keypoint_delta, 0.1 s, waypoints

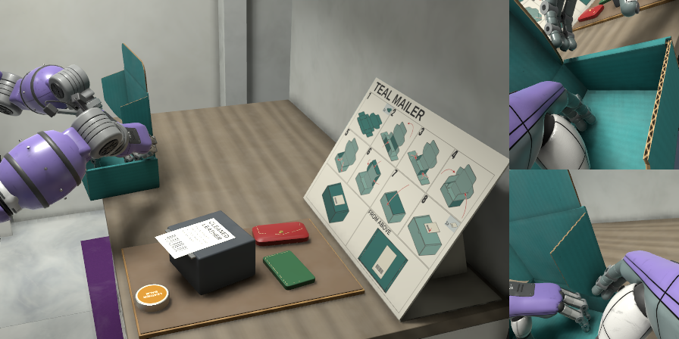R -286 520 1164, -45 64 62, 81 0 58, 79, tips 15 -1 125, 20 92 126, 4 94 125, -13 95 122. L -327 616 1261, 1 100 0, -94 1 35, 80, tips 15 1 124, 21 -94 125, 4 -93 125, -12 -95 122. Base. Camera 633, 0 44 90, 100 0 0

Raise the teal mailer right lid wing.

R500500509494500494500499502t500501500i502499500m500500501r500500500 L500509501492499500500502497t500500501i500500500m500493501r500500500 B500500500
